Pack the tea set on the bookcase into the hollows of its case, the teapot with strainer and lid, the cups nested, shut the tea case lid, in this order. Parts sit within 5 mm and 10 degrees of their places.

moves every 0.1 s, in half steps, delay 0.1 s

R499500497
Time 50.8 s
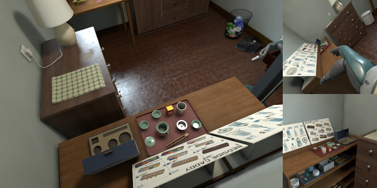C554 R682679436469515406405506532096t515488623i521606624m504606625r487607622l472604602e739637543

R497500496
R489496495501498503500
R476490490501494507500e494504499
R459484484502488510500e491506496
R445478480503484512500e486510491
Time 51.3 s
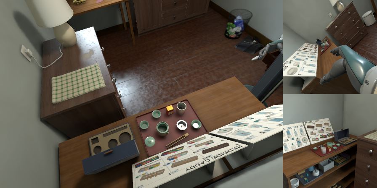C554 R679677435471515405404503529096t515488623i521606624m504606625r487607622l472604602e738638543

R432474480507482517500e482512491
R422474482513480520500e478514489
R410474488519478520500e473516487
R402478499526480519500e470516488
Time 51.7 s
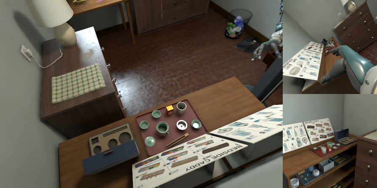C554 R665672431483518403402490516096t515488623i521606624m504606625r487607622l472604602e734641540

R394482513533484518500e469516485
R388486530541490516500
R381490549548498512500e469516482
R378492567549506508500
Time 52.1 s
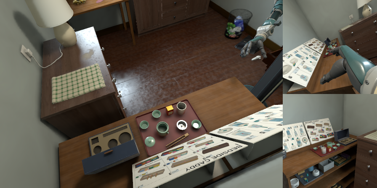C554 R643669435489539409403476501096t515488623i521606624m504606625r487607622l472604602e727644537

R377492587551514505500e468514484
R385490604551522500500e470512483
R395484616547530499500e472512484
R409480618540534495500e475510483
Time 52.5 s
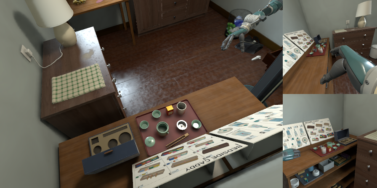C554 R618668455480568429404473502096t515488623i521606624m504606625r487607622l472604602e720647534

R426476615534536494500e478508485
R444476606529534496500e482506487
R461478590522530495500
R476482568515524496500
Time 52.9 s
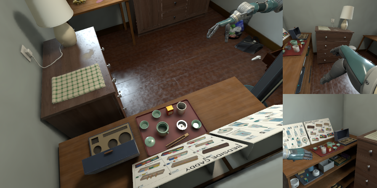C554 R604665477469581450405474517096t515488623i521606624m504606625r487607622l472604602e717648533

R486486542510516498500
R496496518
R500498504503502499500
hold
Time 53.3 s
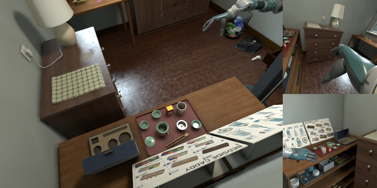C554 R600662488465585460407474526096t515488623i521606624m504606625r487607622l472604602e715649531

hold
hold
hold
R503500495
R505500494
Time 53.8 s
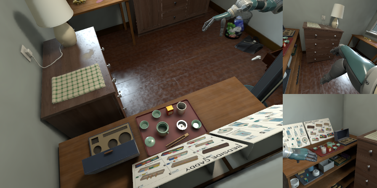C554 R600662488466585461407475526096t515488623i521606624m504606625r487607622l472604602e715649531

hold
hold
hold
B500499500
B499492500
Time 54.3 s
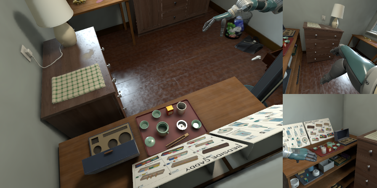C554 R601662487466585460407475526096t515488623i521606624m504606625r487607622l472604602e715649530

B498481500
B498468501
B497459501
B497453501
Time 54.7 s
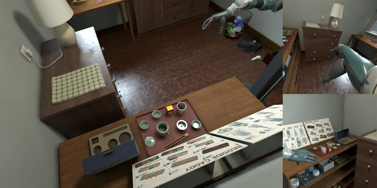C554 R601662497466585461407475526096t515488623i521606624m504606625r487607622l472604602e716649541

B496454501
B497459501
B497469501
B498482500
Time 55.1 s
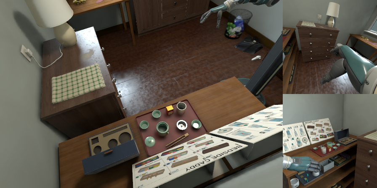C554 R602662515466585460407475526096t515488623i521606624m504606625r487607622l472604602e717649558

B500494500
B502499503
B505496508
R499500502 B508491513
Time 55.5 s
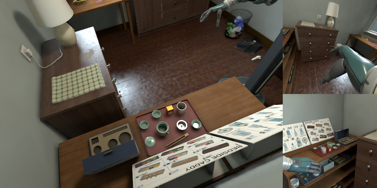C554 R602662515466585460407474525096t515488623i521606624m504606625r487607622l472604602e716649560

B511486517
B514482521
B517478526
B519475531
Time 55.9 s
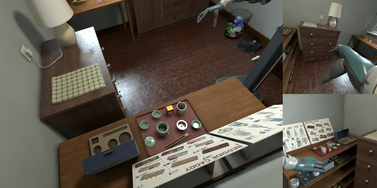C554 R595662515468585458405475520096t515488623i521606624m504606625r487607622l472604602e706649567

B522473536
B525470540
B528467543
B530464547
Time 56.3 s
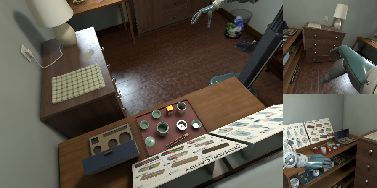C554 R584662513473585455404475509096t515488623i521606624m504606625r487607622l472604602e688649576

B532462551
B535459555
B538457558
B540454561
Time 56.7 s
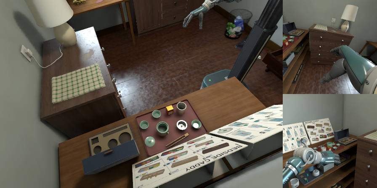C554 R568662507480585451403474494096t515488623i521606624m504606625r487607622l472604602e662649585

B541453563
B543450566
B545449569
B547447572
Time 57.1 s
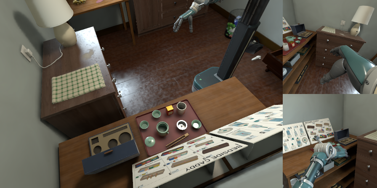C554 R550662497490585449406474477096t515488623i521606624m504606625r487607622l472604602e628649591

B548446573
B549445575
B550444576
B551443578
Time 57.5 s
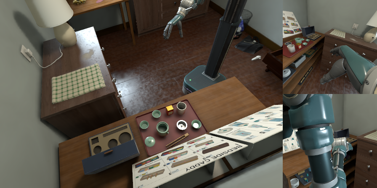C554 R533662482501585448413475457096t515488623i521606624m504606625r487607622l472604602e590649590

B552442578
B553442579
B553441579
B552442579
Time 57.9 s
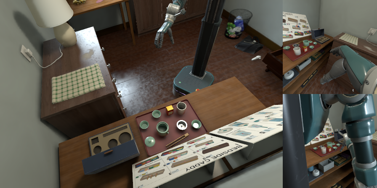C554 R519662462512585449425475439096t515488623i521606624m504606625r487607622l472604602e549649580

B552442579
B551443578
B551443578
B550444576
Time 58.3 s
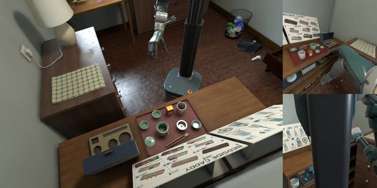C554 R509662440523585453440475424096t515488623i521606624m504606625r487607622l472604602e513649562

B550444575
B548445573
B547447572
B545449569
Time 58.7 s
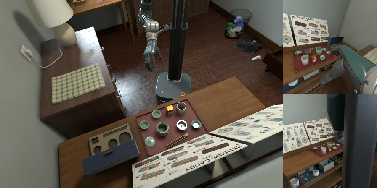C554 R504662417533585459457475413096t515488623i521606624m504606625r487607622l472604602e483649537

B543451567
B541452564
B540454561
B538456558
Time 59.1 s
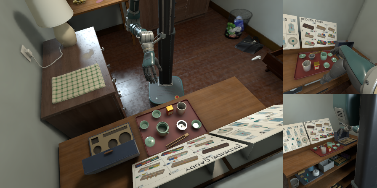C554 R505662397540585466474475407096t515488623i521606624m504606625r487607622l472604602e461649511

B535459554
B532462551
B530465547
B528467544
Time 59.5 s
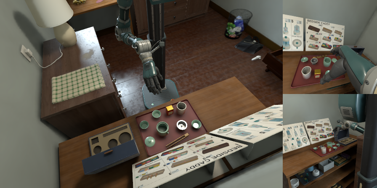C554 R508662381544585472488475404096t515488623i521606624m504606625r487607622l472604602e448649488

B525470540
B522473535
B519476531
B516479526
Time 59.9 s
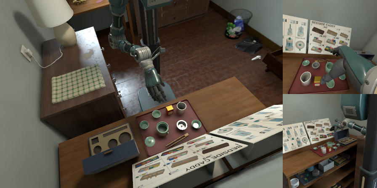C554 R511662370547585477498475403096t515488623i521606624m504606625r487607622l472604602e440649470

B513483522
B511487517
B508491513
B505494508
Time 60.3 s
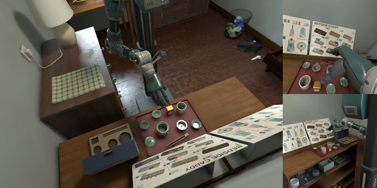C554 R513662365548585479503475403096t515488623i521606624m504606625r487607622l472604602e437649461

hold
hold
hold
Rm500499500
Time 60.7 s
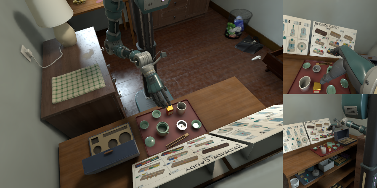C554 R514662365548585479504475403096t515488623i521606624m504606625r487607622l472604602e437649460

Ri498500500m500485500r500492501l500499501
Ri496500500m500453485r500462496l502480507
Ri495500500m501445465r502437471l505448498
Rm502459453r502447450l507438471
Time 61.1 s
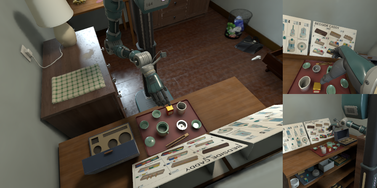C554 R513662364548585479504475403080t515488623i517606624m504561610r487565615l474579609e437649460

Ri498500500m502483465r502475452l505460452
Rr501496473l502487464
Rm501499495l500500483
hold
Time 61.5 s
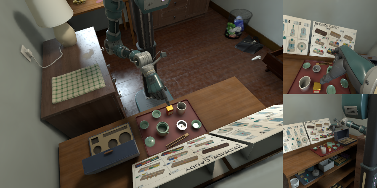C554 R513662364548585479504475403072t515488623i515605624m506544575r490540567l478538563e437649460

R502488501t500505501i500495501m500500499r500500499l500501497
R504466502502496501500t500511501i500489501
R505452498505490504500t500512501i500488501
R507452495507484508500t500513500i500487500
